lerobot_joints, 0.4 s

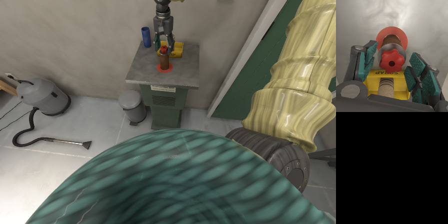R joints 129 48 51 108 112 75 -84, 708 -256 1007, 1 0 -100, 72 69 1, 64. Torso joints 580. Base. Head -23 60. Camera 112 -27 1412, 46 -19 -87, -39 -92 0
{"j1.pos": 129.1, "j2.pos": 47.7, "j3.pos": 51.3, "j4.pos": 108.3, "j5.pos": 111.8, "j6.pos": 75.3, "j7.pos": -84.4, "grip.pos": 57, "t1.pos": 580.4, "forward.pos": 0.0, "left.pos": 0.0, "turn_left.pos": 0.0, "pan.pos": -23.0, "tilt.pos": 60.2}

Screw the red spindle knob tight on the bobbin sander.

{"j1.pos": 129.2, "j2.pos": 47.7, "j3.pos": 51.3, "j4.pos": 108.4, "j5.pos": 111.8, "j6.pos": 75.3, "j7.pos": -84.5, "grip.pos": 22, "t1.pos": 580.4, "forward.pos": 0.0, "left.pos": 0.0, "turn_left.pos": 0.0, "pan.pos": -23.0, "tilt.pos": 60.1}
